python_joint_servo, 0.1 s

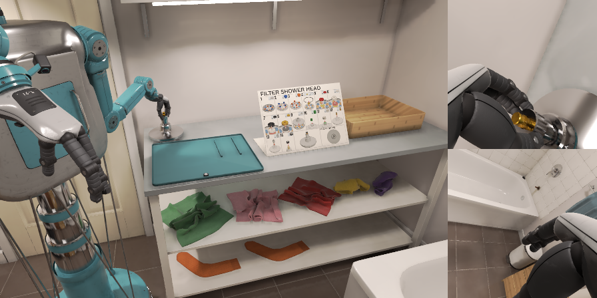R joints 66 32 -34 106 43 -109 39, 524 -217 1229, 0 0 -100, 100 0 0, 96, tips 15 -12 123, 21 106 124, 4 106 125. L joints -10 4 98 104 11 -72 3, -60 665 913, -1 1 -100, 12 -99 -1, 26, tips 16 -27 124, 24 -68 125, 7 -68 125. Torso joints 431. Base. Camera 898 -427 1465, -43 77 -47, 88 48 -3
right.servo_j([1.160, 0.561, -0.585, 1.859, 0.750, -1.898, 0.687])
right.gripper.move(0.096)
right.move_thumb(0.015, -0.012, 0.123)
right.move_index(0.021, 0.106, 0.124)
right.move_middle(0.004, 0.106, 0.125)
left.servo_j([-0.182, 0.066, 1.717, 1.819, 0.195, -1.259, 0.046])
left.gripper.move(0.026)
left.move_thumb(0.016, -0.027, 0.124)
left.move_index(0.024, -0.068, 0.125)
left.move_middle(0.007, -0.068, 0.125)
torso.move(0.431)
base.move(0.000, 0.000, 0.000)

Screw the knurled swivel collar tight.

right.servo_j([1.161, 0.559, -0.588, 1.857, 0.748, -1.898, 0.688])
left.servo_j([-0.394, 0.090, 1.690, 1.691, 0.682, -1.203, -0.385])
left.gripper.move(0.011)
left.move_thumb(0.018, -0.053, 0.115)
left.move_index(0.022, -0.055, 0.122)
left.move_middle(0.006, -0.054, 0.119)
